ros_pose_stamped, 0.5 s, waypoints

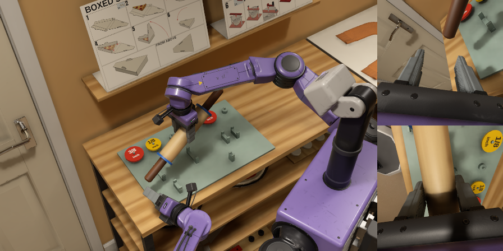R 572 -49 201, 2 -6 -100, 99 -16 3, 51. L 538 163 124, 95 -19 -26, -32 -47 -82, 54. Base. Camera -110 776 1365, 43 -54 -73, -81 -59 -4
right_pose: {position: {x: 0.5722, y: -0.0490, z: 0.2007}, orientation: {x: 0.761, y: 0.648, z: -0.012, w: 0.031}}
right_gripper: {position: 0.0513}
left_pose: {position: {x: 0.5384, y: 0.1631, z: 0.1245}, orientation: {x: -0.651, y: 0.456, z: -0.558, w: 0.241}}
left_gripper: {position: 0.0539}
base: {forward: 0.0000, left: 0.0000, turn_left: 0.000}

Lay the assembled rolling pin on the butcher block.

right_pose: {position: {x: 0.5560, y: -0.1708, z: 0.1744}, orientation: {x: 0.878, y: 0.475, z: 0.054, w: 0.010}}
right_gripper: {position: 0.0411}
left_pose: {position: {x: 0.5292, y: 0.1651, z: 0.1271}, orientation: {x: -0.652, y: 0.455, z: -0.557, w: 0.241}}
